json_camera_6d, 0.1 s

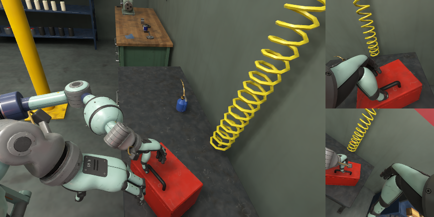R -110 174 405, -10 76 64, 98 -5 21, 96, tips 15 -12 123, 21 106 124, 4 106 125, -13 107 122. L -30 213 739, 10 86 50, -76 39 -52, 55, tips 15 -12 125, 21 -82 126, 4 -82 126, -12 -83 122. Camera 1808, 10 -76 -64
{"right": {"position": [-0.110, 0.174, 0.405], "rotation": [-0.192, -0.648, 0.738, 0.976, -0.046, 0.214], "gripper": 0.096, "thumb": [0.015, -0.012, 0.123], "index": [0.021, 0.106, 0.124], "middle": [0.004, 0.106, 0.125], "ring": [-0.013, 0.107, 0.122]}, "left": {"position": [-0.030, 0.213, 0.739], "rotation": [0.641, 0.324, -0.696, -0.761, 0.389, -0.520], "gripper": 0.055, "thumb": [0.015, -0.012, 0.125], "index": [0.021, -0.082, 0.126], "middle": [0.004, -0.082, 0.126], "ring": [-0.012, -0.083, 0.122]}}

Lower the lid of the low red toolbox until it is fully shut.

{"right": {"position": [-0.110, 0.174, 0.405], "rotation": [-0.192, -0.648, 0.737, 0.976, -0.046, 0.213], "gripper": 0.096, "thumb": [0.015, -0.012, 0.123], "index": [0.021, 0.106, 0.124], "middle": [0.004, 0.106, 0.125], "ring": [-0.013, 0.107, 0.122]}, "left": {"position": [-0.036, 0.190, 0.709], "rotation": [0.641, 0.327, -0.694, -0.761, 0.388, -0.520], "gripper": 0.055, "thumb": [0.015, -0.011, 0.124], "index": [0.021, -0.082, 0.126], "middle": [0.004, -0.082, 0.126], "ring": [-0.012, -0.083, 0.122]}}
